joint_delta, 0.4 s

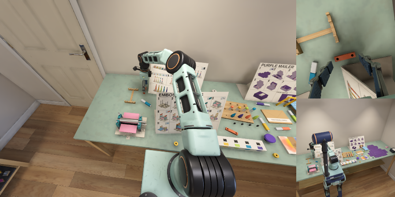R joints -5 73 36 56 -40 61 -48, 643 238 55, 0 0 -100, 100 -5 0, 85. Torso joints 427. Base. Head 6 53. Camera -6 143 755, 60 6 -80, 11 -99 0

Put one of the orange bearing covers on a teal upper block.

R491512489501493481520500 B500500500
